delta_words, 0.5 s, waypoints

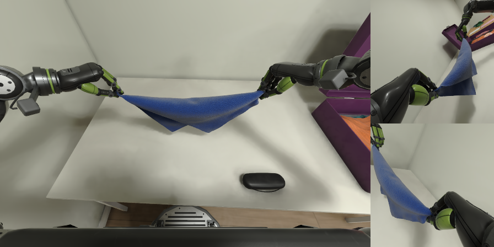R 241 287 342, -23 96 17, -45 -26 85, 0, tips 15 41 125, 21 52 126, 2 47 125, -13 47 122, -27 49 109. L -219 288 351, 42 85 31, -67 52 -53, 0, tips 17 -41 125, 22 -56 127, 4 -42 123, -12 -47 122, -28 -49 109. Base. Head 0 52. Camera 585, 0 79 62, 100 0 0

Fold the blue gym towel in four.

R right 0t505540477i497474487m503491495l500500500 L right 0t504460477i497527487m501506496r500499500l500500500 E499500
